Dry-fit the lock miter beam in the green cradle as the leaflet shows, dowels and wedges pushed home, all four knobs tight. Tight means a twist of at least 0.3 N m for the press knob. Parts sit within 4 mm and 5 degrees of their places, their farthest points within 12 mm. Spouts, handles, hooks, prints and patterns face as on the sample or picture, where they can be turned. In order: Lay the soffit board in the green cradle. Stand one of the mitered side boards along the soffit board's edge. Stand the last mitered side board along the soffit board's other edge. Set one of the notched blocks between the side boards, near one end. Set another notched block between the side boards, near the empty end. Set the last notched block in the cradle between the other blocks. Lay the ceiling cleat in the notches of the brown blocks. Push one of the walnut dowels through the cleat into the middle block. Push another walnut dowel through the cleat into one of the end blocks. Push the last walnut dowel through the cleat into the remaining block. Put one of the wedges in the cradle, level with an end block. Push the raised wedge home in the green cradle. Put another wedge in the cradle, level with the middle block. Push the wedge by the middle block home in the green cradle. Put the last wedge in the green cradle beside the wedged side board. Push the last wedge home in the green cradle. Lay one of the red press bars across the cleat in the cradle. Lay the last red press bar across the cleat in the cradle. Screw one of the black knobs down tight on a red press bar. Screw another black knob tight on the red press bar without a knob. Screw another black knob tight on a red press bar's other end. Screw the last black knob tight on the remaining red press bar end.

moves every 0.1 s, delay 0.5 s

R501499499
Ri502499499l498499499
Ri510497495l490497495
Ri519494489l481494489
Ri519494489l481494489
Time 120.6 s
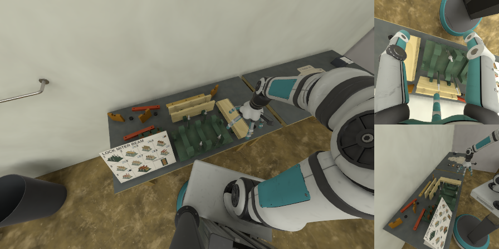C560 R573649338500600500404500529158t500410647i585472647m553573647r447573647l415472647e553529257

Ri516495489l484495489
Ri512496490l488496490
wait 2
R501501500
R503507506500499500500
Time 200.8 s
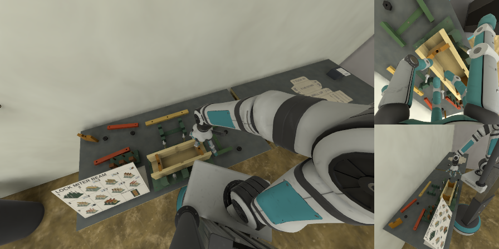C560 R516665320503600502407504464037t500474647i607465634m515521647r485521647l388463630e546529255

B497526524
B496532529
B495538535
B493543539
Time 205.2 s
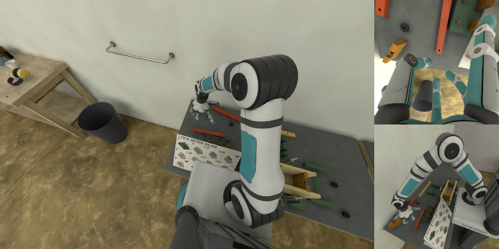C560 R519684382501600500416501445042t500471647i607465634m517523647r483523647l388463630e536552305

R502523548501495501500
R502525541501496501500
R502526533501497500500
R501522519501498500500
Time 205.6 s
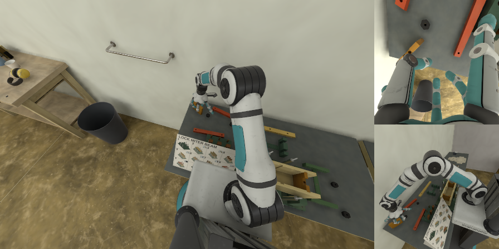C560 R520693405501600499421500438042t500471647i607465634m517523647r483523647l388463630e536570320

R500517507
R500509500
hold
hold
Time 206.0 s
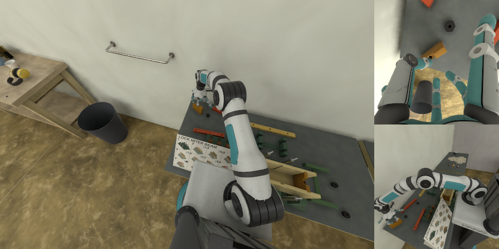C560 R521703420500600499425500434042t500471647i607465634m517523647r483523647l388463630e536594330

hold
hold
hold
R501498498
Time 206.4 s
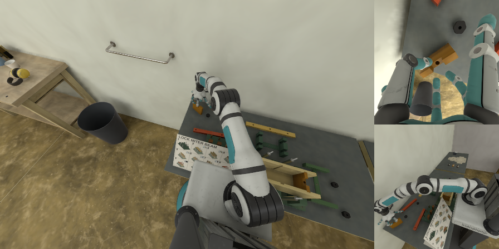C560 R521708423500600500425500434042t500471647i607465634m517523647r483523647l388463630e536601332

hold
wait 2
R500506498
R500513498
R500518498
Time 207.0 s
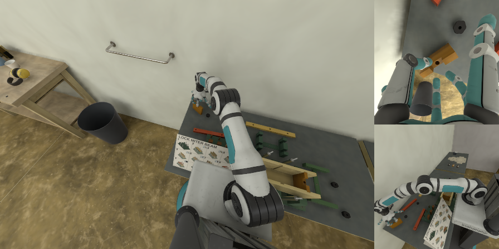C560 R521708423500600500425500434042t500471647i607465634m517523647r483523647l388463630e536600332

R501517499
R501516498
R501513498
R500511498
R500508499
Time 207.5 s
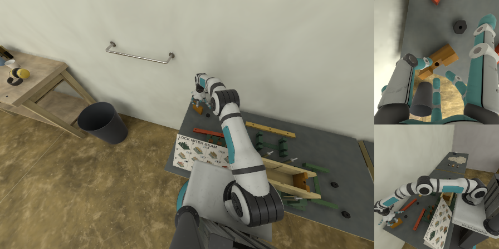C560 R520712423500600500425500434042t500471647i607465634m517523647r483523647l388463630e536604332

hold
hold
hold
R501499498
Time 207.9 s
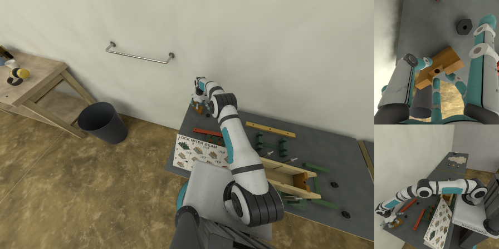C560 R520719422500600500425500434042t500471647i607465634m517523647r483523647l388463630e536609333

Rt500502500i506498495m499498500r501498500l499500499
Rt500505500m497496500r503496500
Rt500505500m497496500
Rt500505500m497496500r504496500
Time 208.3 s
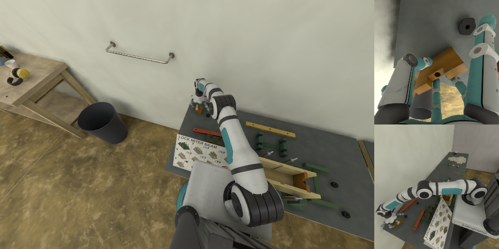C560 R520721422500600500425500434042t500471647i607465634m517523647r483523647l388463630e536610333

Rt500505500m496495500r504496500
Rt500505500r503496500
Rt500505500m496495500r503495500
Rt500505500m496495500r503495500
Rt500505500m496495500r503495500
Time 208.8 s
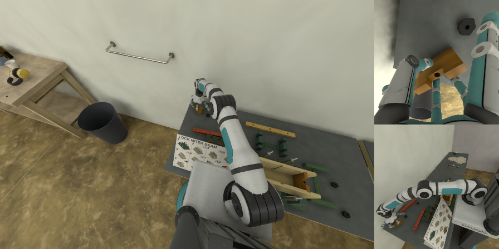C560 R520721422500600500425500434034t500476647i611464631m515520647r485520647l389464631e536610333

Rt500505500m496495499r504495499
Rt500506496m496494496r504495496l499500499
Rt500518488i499500501m491486489r510486489l501500501
Rt500527479i496501504m485479482r514479482l504501503
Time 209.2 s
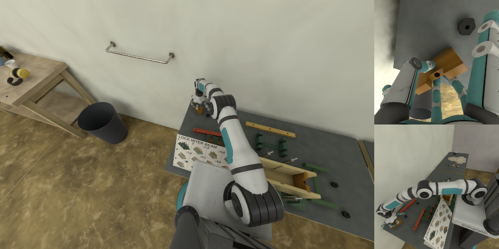C560 R520721422500600500425500434022t500482647i611464631m511516647r489516647l389464631e536610333

Rt500530477i493502506m485478481r514478482l506502505
R501496499t500529478i492503506r513479483l507502506
R501489498t500528479i494502505m488477483l506502505
R502480496i495502504r512478484l506502505
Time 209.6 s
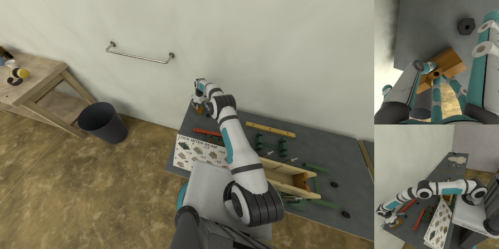C560 R520721422500600500425500434016t500484647i611464631m509513647r491513647l389464631e536610333

R507469490500501500500i494502504
R514464483500503500500i497501502
R521463474500505501500
R526467468499506501500i498501501m489477483r511478484
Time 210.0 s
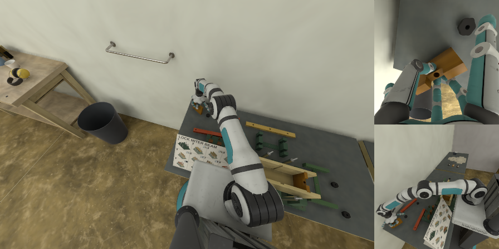C560 R521719422500600500425500434013t500485645i603467637m507512646r493512645l396466637e536609333

R529472464498508500500
R530476463498509500500
R531479461499508501500i496501502m489476483r510477484
R532480460499508501500
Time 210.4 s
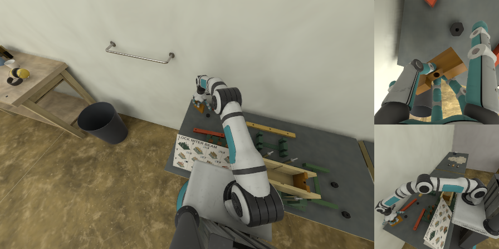C560 R524708418500600500423500436013t500485646i599468641m507512646r493512645l400467640e539589329

R532482460499509500500
R531483460499509500500i497501502m490476483
R532484460498508501500
R532485460498508501500
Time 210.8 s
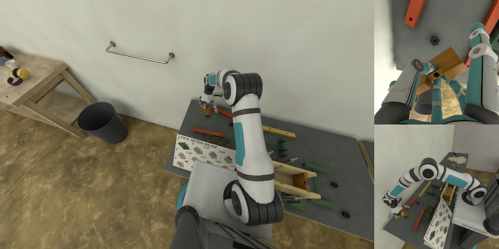C560 R538696401498600499416498446013t500485646i596469642m507512646r493512645l400467640e545570321

R533486460499509501500
R533487459499509500500i500500499r509477484
R533487459499509500500
R532487460499508501500
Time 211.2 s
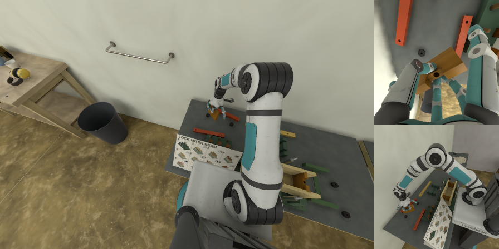C560 R551689384497600498409497458013t500485646i593470644m507512646r493512645l400467640e552556311

R532487460499508501500i498501501m491475483
R532487459499509501500
R533487459499509501500
R533487459499508501500
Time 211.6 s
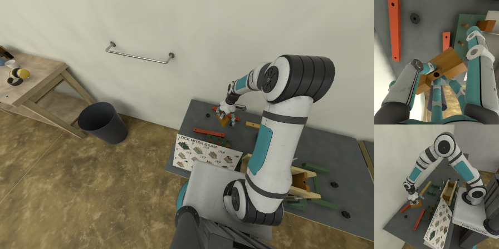C560 R565684367496600498405496470013t500485646i591470644m507512646r492512645l400467640e558546300

R533487459499508500500r508477484
R532487460499509500500
R532487460499509501500
R533487460499508501500
